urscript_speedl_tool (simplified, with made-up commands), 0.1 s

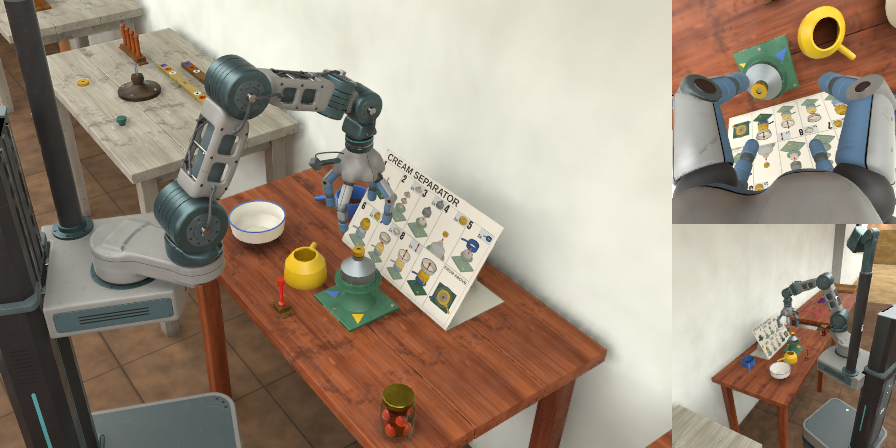R 48 983 1449, 0 100 0, 47 0 88, 117, tips 0 -68 158, 68 0 157, 0 68 158, -68 0 158. Base. Camera 1216, 0 58 82, 100 0 0

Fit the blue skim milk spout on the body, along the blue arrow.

speedl(in_tool([0.073, 0.152, -0.081, 0.00, 0.00, -0.38]), a=5)
rq_move(68)
set_thumb([0.000, 0.000, 0.000])
set_index([0.000, 0.000, 0.000])
set_middle([0.000, 0.000, 0.000])
set_ring([0.000, 0.000, 0.000])
set_base([0.000, 0.000, 0.00])
